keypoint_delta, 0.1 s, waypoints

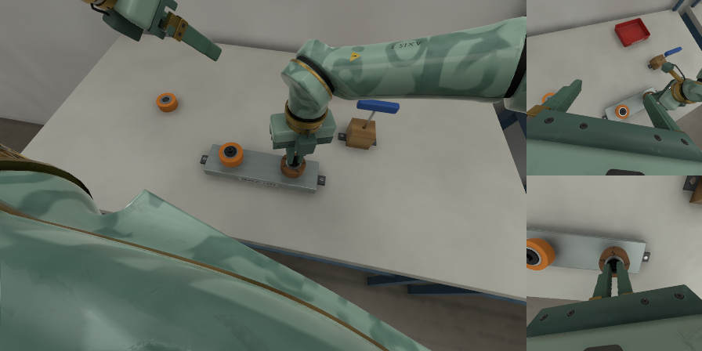R 70 421 270, 0 100 1, 99 0 13, 11. L -120 219 375, 49 77 42, 69 -4 -72, 110. Base. Camera 1348, 0 88 47, 100 0 0

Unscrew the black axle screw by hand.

R498500499490501497516501500 L500500499 B500500500
